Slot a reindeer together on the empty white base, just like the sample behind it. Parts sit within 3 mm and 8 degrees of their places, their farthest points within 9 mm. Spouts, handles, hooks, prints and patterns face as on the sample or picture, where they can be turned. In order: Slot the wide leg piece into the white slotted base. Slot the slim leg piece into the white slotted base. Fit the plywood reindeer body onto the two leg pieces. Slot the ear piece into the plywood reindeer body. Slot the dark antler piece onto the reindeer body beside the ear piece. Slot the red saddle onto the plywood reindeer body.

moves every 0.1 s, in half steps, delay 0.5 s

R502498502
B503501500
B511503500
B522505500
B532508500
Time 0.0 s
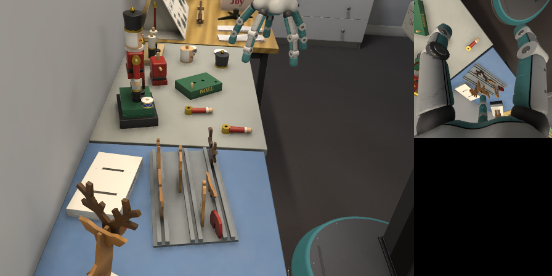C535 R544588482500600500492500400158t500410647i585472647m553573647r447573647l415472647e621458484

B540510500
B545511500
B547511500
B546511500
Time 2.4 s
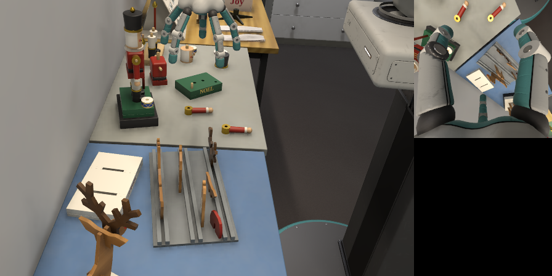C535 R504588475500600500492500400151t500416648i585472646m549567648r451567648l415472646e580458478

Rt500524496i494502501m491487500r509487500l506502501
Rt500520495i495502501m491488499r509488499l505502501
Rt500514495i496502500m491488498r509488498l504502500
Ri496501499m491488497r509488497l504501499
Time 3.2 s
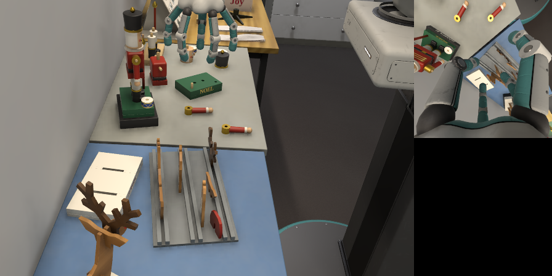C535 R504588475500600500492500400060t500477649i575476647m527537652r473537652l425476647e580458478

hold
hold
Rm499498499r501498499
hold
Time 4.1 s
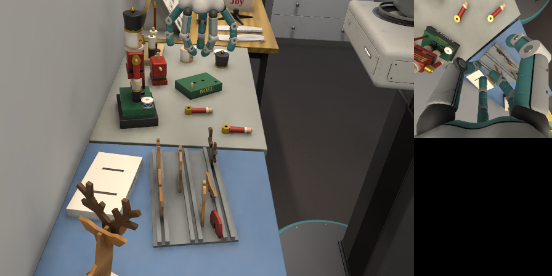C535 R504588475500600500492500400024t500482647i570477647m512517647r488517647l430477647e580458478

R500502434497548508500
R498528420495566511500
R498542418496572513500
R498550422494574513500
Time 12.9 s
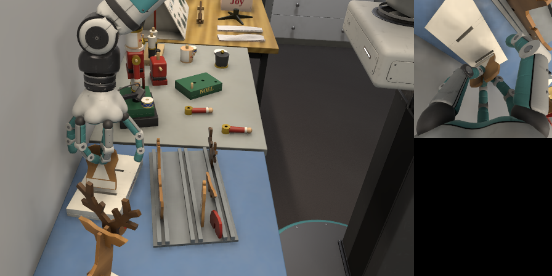C535 R456628420497598482487482402004t500494646i570477647m507510644r493510644l430477647e538508455

R502504502
R502504502
R504504501
R502502504
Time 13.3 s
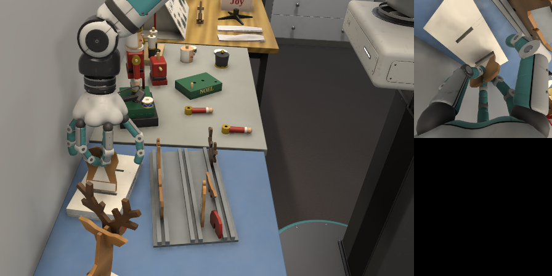C535 R456630420497598482487482402004t500494646i570477647m507510644r493510644l430477647e538510455

R502500502
R502500500504500500500
R501500492514500498500
R500498484524498497500
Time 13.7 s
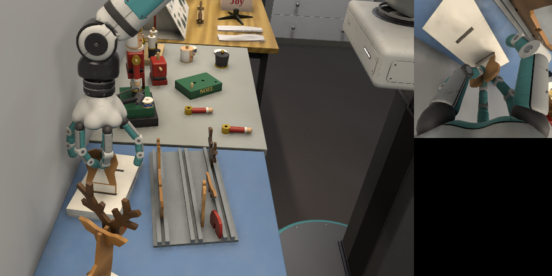C535 R455631420498599483488483402004t500494646i570477647m507510644r493510644l430477647e538511455

R500498480528498497500
R500500482526500499500
R501504490518502500500
R501504494510500499500
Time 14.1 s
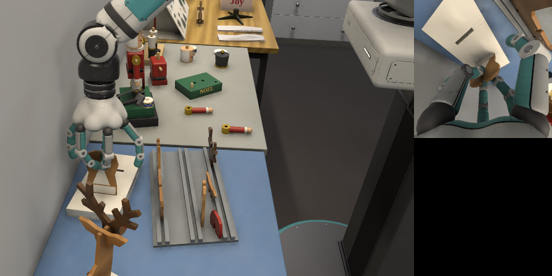C535 R456632420498599484487484402004t500494646i570477647m507510644r493510644l430477647e537512454

R502504500504500500500
hold
hold
hold
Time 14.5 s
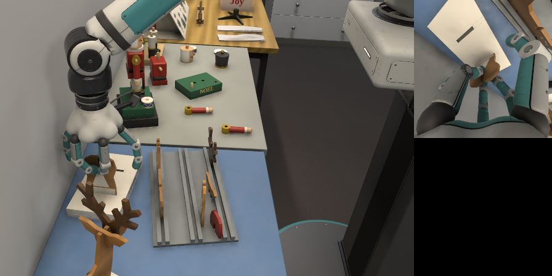C535 R455632417500600502488502401004t500494646i570477647m507510643r493510643l430477647e538518447

R504504501
R504510501
R504514501500500502500
R504514501502500502500
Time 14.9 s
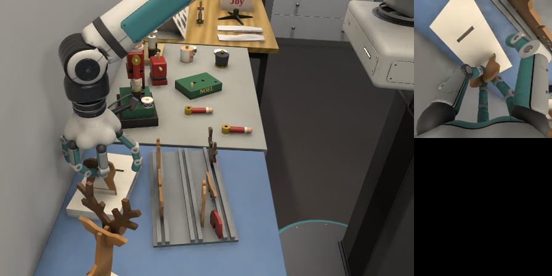C535 R455633416500600507487507401004t500494646i570477647m507510643r493510643l430477647e538522446

hold
hold
hold
hold
hold
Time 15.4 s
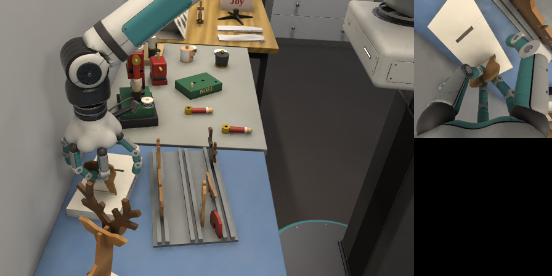C535 R455635416499600508487508401004t500494646i570477647m507510643r494510643l430477647e538522445

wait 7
R504502501
R504498501
hold
hold
Rt500491500m504505500r496505500
R502498502
Rt500491500m504505500r496505500
Rt500489501m504505500r496505500
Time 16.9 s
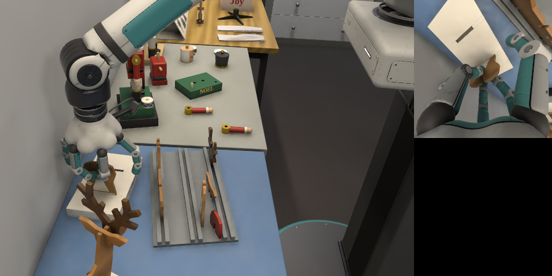C535 R455635416499600509487508401004t500494646i570477647m507510643r493510643l430477647e538523445

Rt500494501m503504502r497504502
Rt500498501m502502503r498502503
Rm500499502r500499502
Rm500499502r500499502
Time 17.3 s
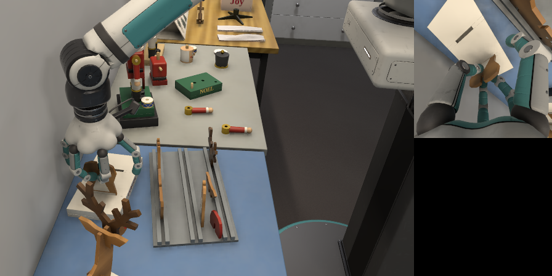C535 R455635415500600508487508401014t500487645i570477647m509514643r491514643l430477647e538523445

Rt500501500
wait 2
R502488502
R504476501
R512460497498504500500
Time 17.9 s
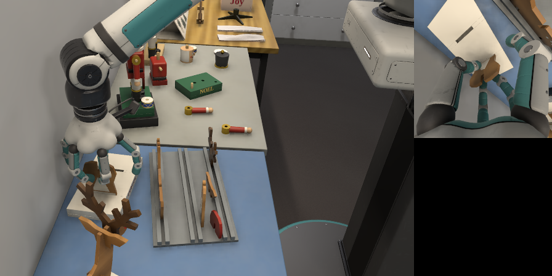C535 R455635415500600508487508401024t500481646i570477647m512517646r488517646l430477647e538523445

R525448493498512500500
R549440488498534502500
R571442485499556504500
R587450483497570504500
R594460480494574503500
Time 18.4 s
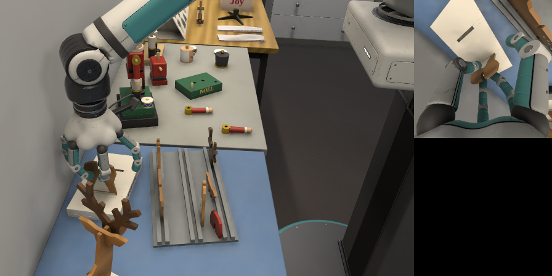C535 R455632415499600508487508401024t500482646i570477647m512517647r488517647l430477647e538521445

R599468482496576502500
R601474482496576500500
R601480482496576500500
R600488480496576500500
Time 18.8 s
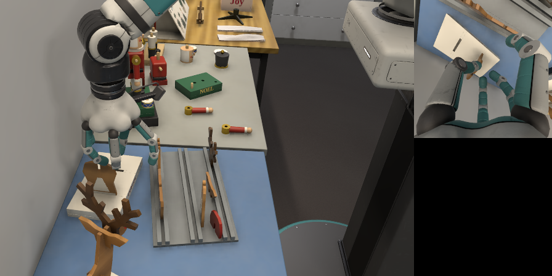C535 R467620412499600507458506409024t500482646i570477647m512517647r488517647l430477647e544505445

R595498482496570500500
R585510486496562500500
R563524490496540499500
R539532493498520498500
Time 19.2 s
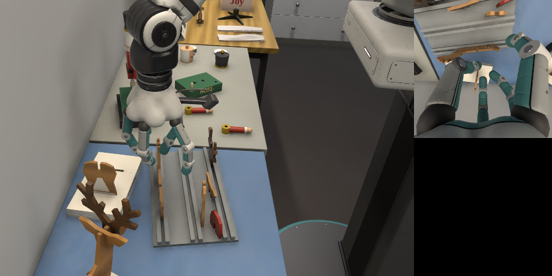C535 R488614408500600503416502446024t500482646i570477647m512517647r488517647l430477647e555487444

R520532498
R508524501
R504516501
R502508502
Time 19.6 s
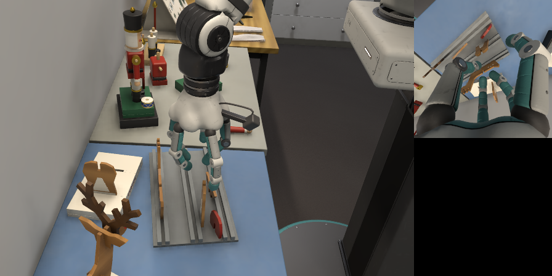C535 R506615404500600501400500491024t500482646i570477647m512517647r488517647l430477647e564478443

R502504502
hold
hold
hold
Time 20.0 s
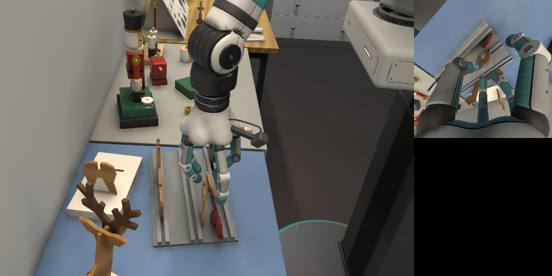C535 R510622403500600500400500496024t500482646i570477647m512517647r488517647l430477647e563480440

R500504502
R500512502
R502524502
R502532502
R502534502
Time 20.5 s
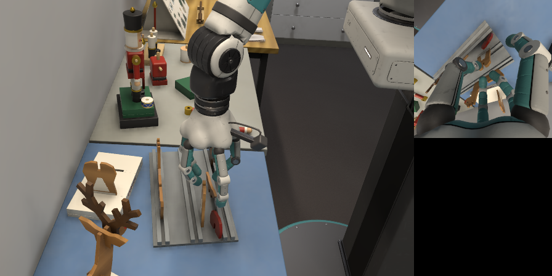C535 R510623403500600500400500496024t500482646i570477647m512517647r488517647l430477647e563481440

R502532502
R502526502
R502520502
R502512502
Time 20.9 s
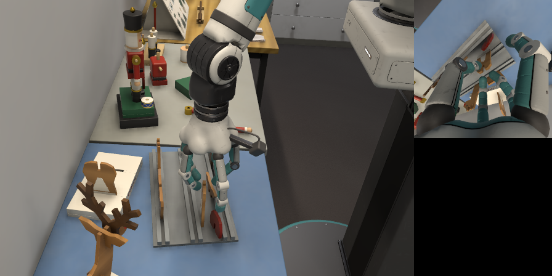C535 R510627403501600500400501496024t500482646i570477647m512517647r488517647l430477647e561483439

R502508502
hold
hold
hold
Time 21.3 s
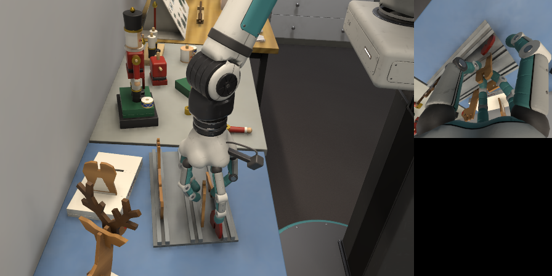C535 R510634403501600500400501496024t500482646i570477647m512517647r488517647l430477647e559488437

hold
Rt500509500m496495500r504495500
Rt500513497m493491495r507491495
Rt500515495m493490494r507490494
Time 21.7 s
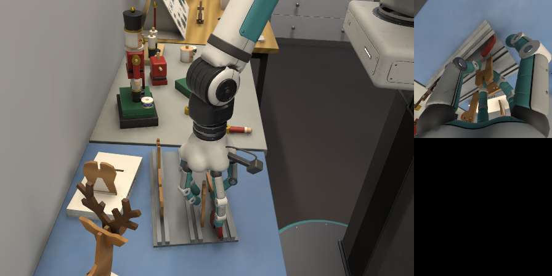C535 R510636403501600500400501496024t500482646i570477647m512517647r488517647l430477647e558489436

Rt500513493m493490493r507490493
Rt500517491m493490494r507490494
Rm493490493r507490493
Rt500515492
Rm494489492r506489492
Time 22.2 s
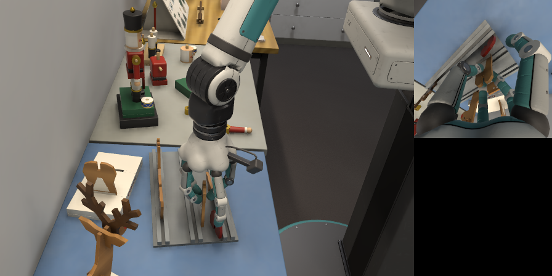C535 R510636403500600500400500496008t500491645i570477647m508511645r492511645l430477647e558489436

hold
hold
R502492502
R502486502
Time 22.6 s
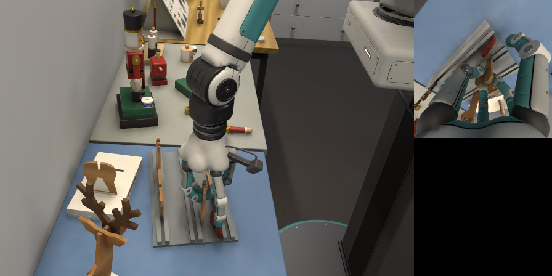C535 R510636403500600500400501496005t500495645i570477647m507511644r493511644l430477647e558489436

R502480502
R502480502
R502486502
hold
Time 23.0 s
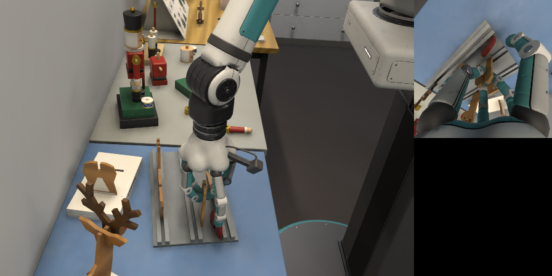C535 R510635403501600500400501496005t500495645i570477647m507511644r493511644l430477647e558489436

hold
R502506502
R502514502t500509495m496493496r504493496
R502516502
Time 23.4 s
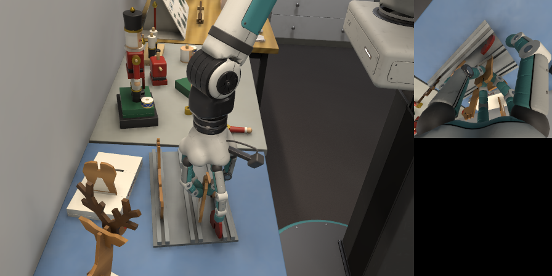C535 R510632403500600500400500496005t500494646i570477647m507511644r493511644l430477647e559487437

R502512502
R502514502
hold
hold
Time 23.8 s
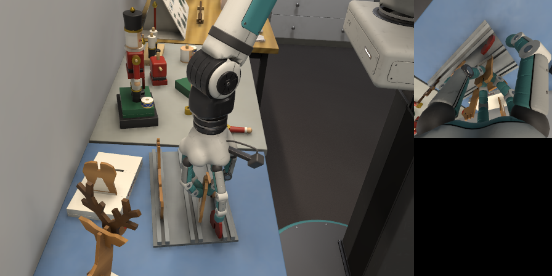C535 R510633403500600500400501496005t500494646i570477647m507511644r493511644l430477647e559487437

Rt500497500m501502500r499502500
hold
Rt500497500r499502500
Rt500496500m502502500r498502500
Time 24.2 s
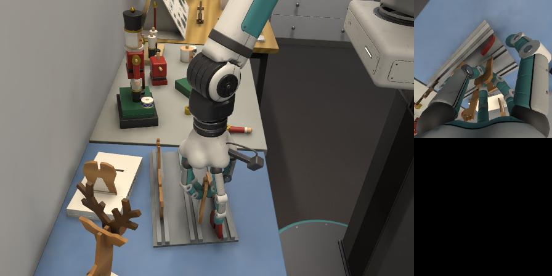C535 R510634403500600500400500496005t500494646i570477647m507511644r493511644l430477647e558488437

hold
Rt500497500m502502500r498502500
Rt500497500m503503501r497503501
Rt500497500m503503502r497504502
Rt500496501m502502502r498501502
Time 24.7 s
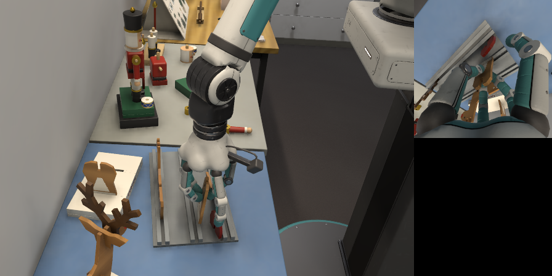C535 R510636403501600500400501496009t500491646i570477647m508512644r492513644l430477647e558489436

Rt500496501m500500501r500500501
Rm500500501
Rt500498500r500500501
hold
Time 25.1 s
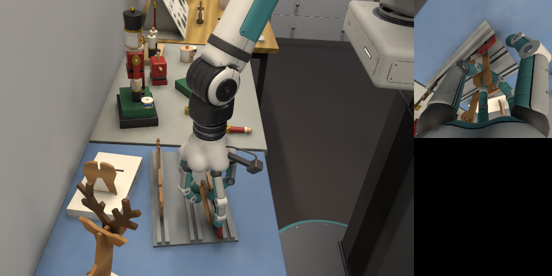C535 R510636403500600500400500496016t500487646i570477647m510514644r490515644l430477647e558489436

Rt500504500m499498500r501498500
Rt500504500m497496498r503495498
Rt500504500m497495498
Rt500504499m497495497r503496497
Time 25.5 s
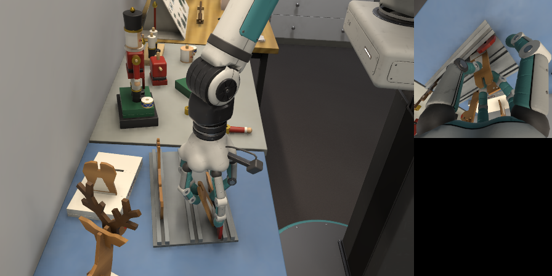C535 R510636403500600500400500496022t500483647i570477647m511516646r489516646l430477647e558489436

Rt500505499m497496498r503496497
Rt500505499m497496498r503496498
Rt500504499m497496498
Rt500504499m497496497
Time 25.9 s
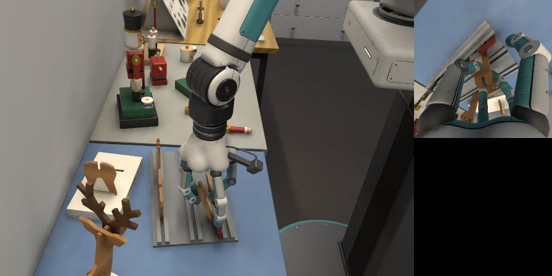C535 R510636403500600500400500496018t500485647i570477647m511515646r489515646l430477647e558489436

Rt500505499r503497498
hold
Rt500505498
Rr502496498
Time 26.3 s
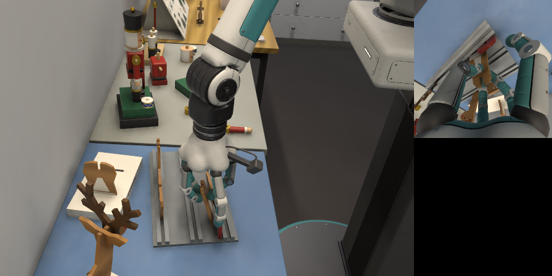C535 R510636403500600500400500496009t500489646i570477647m508511644r492510643l430477647e558489436

hold
hold
R502492502
R502486502
R502482502
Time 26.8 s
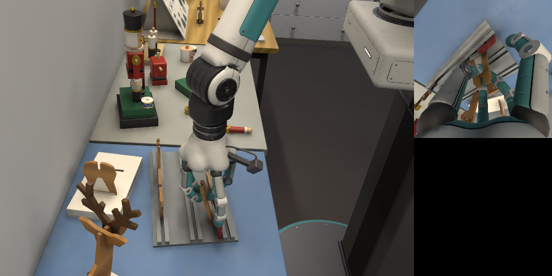C535 R510635403501600500400501496008t500490647i570477647m507511644r493510643l430477647e558489436

R502480504t500505498
hold
R502492502
Rm498498499
hold
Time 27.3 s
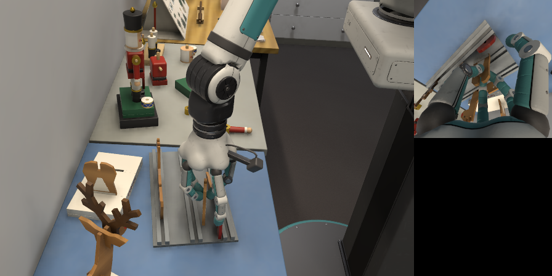C535 R510634403500600500400500496006t500491647i570477647m507510643r493509643l430477647e558488437

hold
Rt500505497r502498499
hold
hold
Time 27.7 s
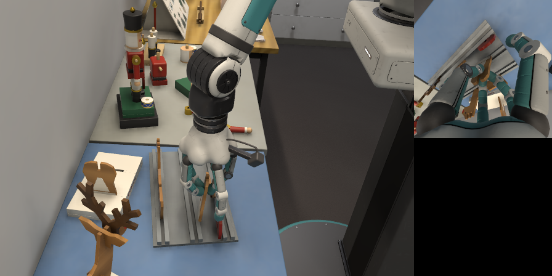C535 R510632403500600500400500496005t500491647i570477647m507510643r493509643l430477647e559487437

Rt500518487m494492495r507491494
hold
hold
hold
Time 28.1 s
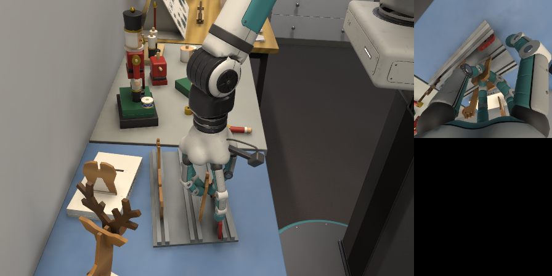C535 R510632403500600500400500496005t500491647i570477647m507510643r493509643l430477647e559487437

hold
hold
hold
hold
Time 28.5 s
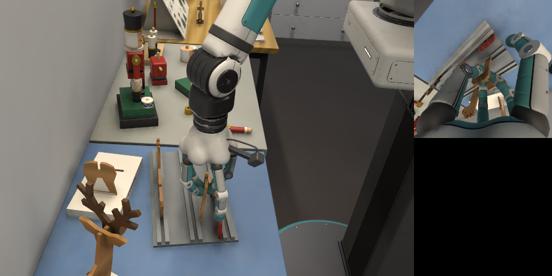C535 R510632403500600500400500496004t500493646i570477647m507510643r494509643l430477647e559487437

hold
R502490502
R500478502
R499458504498498500500
R495442509498492500500
R484424516496474502500
R469416528494456503500
R445424547494440503500
R425444564493432505500
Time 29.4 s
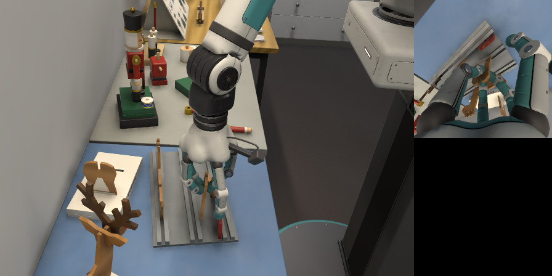C535 R510630403500600500400500496004t500493646i570477647m507510643r494509643l430477647e560485438

R414472573493428507500
R411492575493428509500
R411510575493428509500
R410522573495428511500
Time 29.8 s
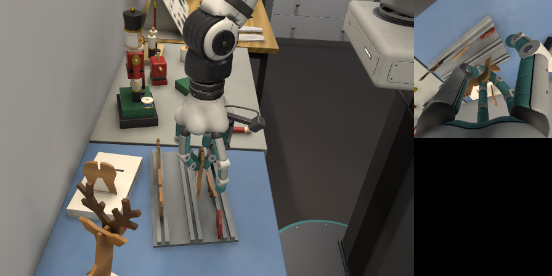C535 R506615406499600497403499478004t500493646i570477647m507510643r494509643l430477647e564477445

R414534569496428513500
R419542564494432513500
R432546555496442513500
R447548541497456510500
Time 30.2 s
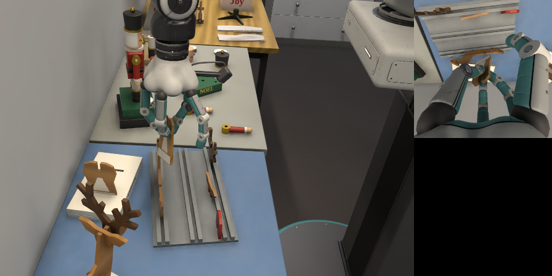C535 R488608420498600491426492433004t500493646i570477647m507510643r494509643l430477647e559477454

R464546522499474508500
R479542511499488504500
R492532501
R498522498500500502500
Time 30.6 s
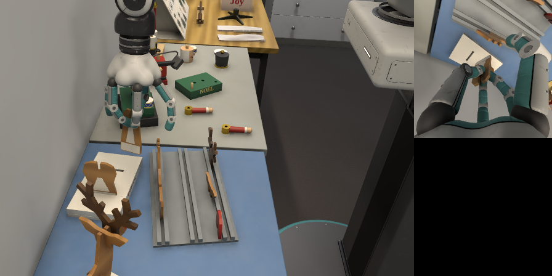C535 R469615434497599485470485406004t500493646i570477647m507510643r494509643l430477647e547488462

R501514496
R502508498
R502502500
R502500502
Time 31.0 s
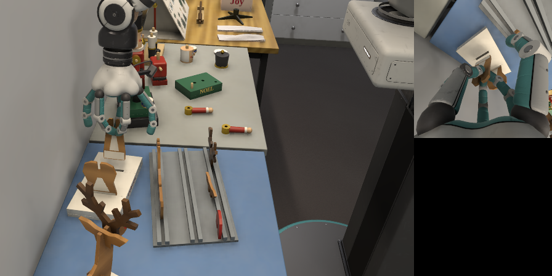C535 R460625440496598482493482402004t500493646i570477647m507510643r494509643l430477647e540499465

hold
hold
hold
R500500500
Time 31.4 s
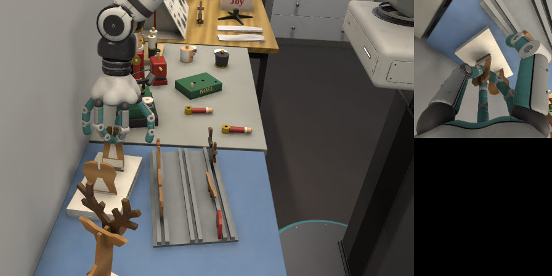C535 R459630439495598483493482402004t500493646i570477647m507510643r494509643l430477647e539502464

R500504500
R502504500
R502504502
hold
R502502504
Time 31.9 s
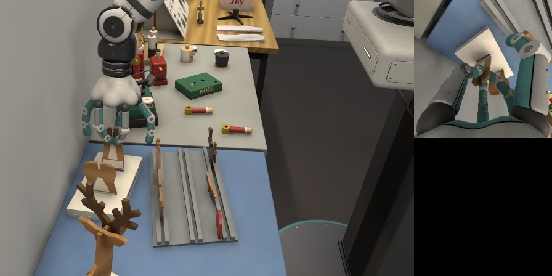C535 R459630439495598483493482402004t500493646i570477647m507510643r494509643l430477647e539502464

R502502502502500500500
R502502500506498499500
R503500492514498498500
R502500484522500497500
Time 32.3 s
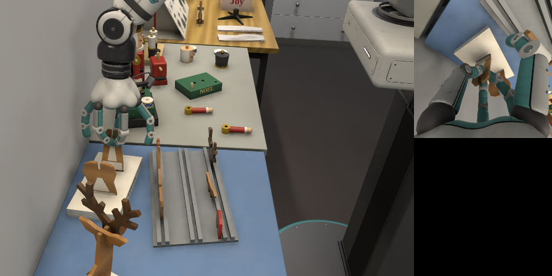C535 R459631439495598483493482402004t500493646i570477647m507510643r494509643l430477647e539503464

R500500480526500497500
R500502482526500497500
R501506488520500498500
R501506494512500499500
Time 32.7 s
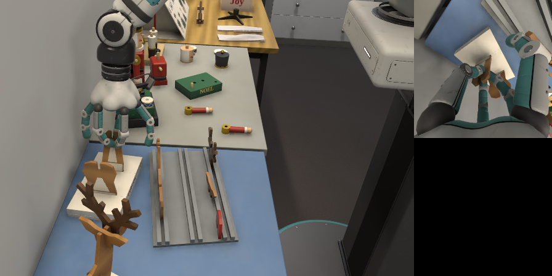C535 R459632439495599485493484401004t500493646i570477647m507510643r494509643l430477647e538503463

R502506500
hold
hold
R504506503
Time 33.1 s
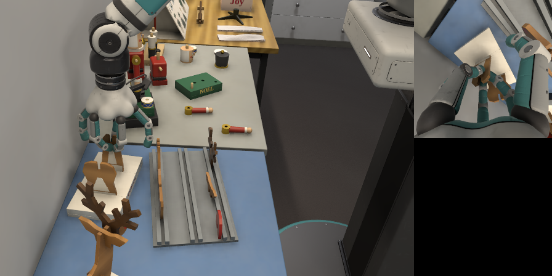C535 R459632436498600501493501400004t500493646i570477647m507510643r494509643l430477647e538507457

R504512503
R504516503498502500500
R504516503
R505516505498500500500
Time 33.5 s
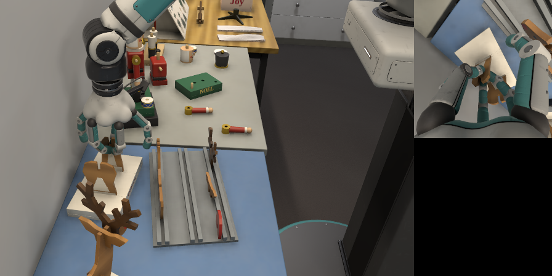C535 R458633435498600507493507400004t500493646i570477647m507510643r494509643l430477647e538509454

R505516505
R507514505498500500500
hold
hold
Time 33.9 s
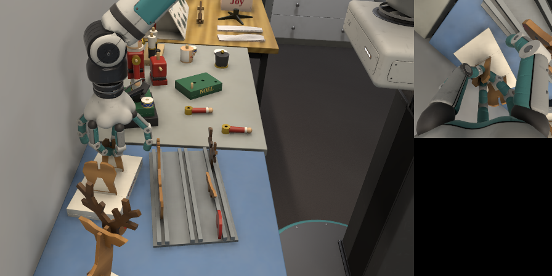C535 R459634435498600506493506400004t500493646i570477647m507509643r494509643l430477647e538510454

R504508503
R504504503
R502502502
R502498502
